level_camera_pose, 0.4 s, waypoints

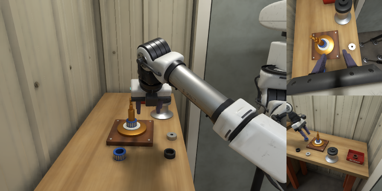R 13 268 578, -5 86 50, 100 1 7, 52. Camera 1249, 0 35 94, 100 1 0
R503567395495586550600501507052

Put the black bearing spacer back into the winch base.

R519586378496586550600501507052
